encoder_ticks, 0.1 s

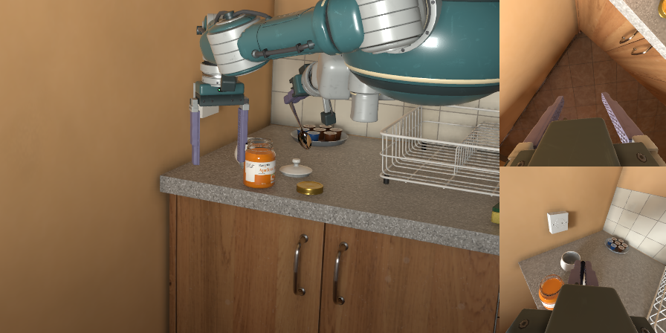R joints 7 46 -27 123 -20 -92 76, 384 -377 196, 63 -64 -43, -69 -72 6, 8. L joints 74 -4 -79 59 70 -91 15, 377 -25 147, 0 0 -100, -72 -69 0, 74. Torso joints 731. Camera -271 1190 526, 42 -87 -28, -90 -44 3
2123,2572,1741,3446,1821,998,2908,8,2886,2003,1145,2716,2846,1012,2214,74,731

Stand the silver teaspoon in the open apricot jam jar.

2205,2486,1637,3331,1585,1013,2953,0,2886,2003,1145,2716,2847,1012,2213,74,731
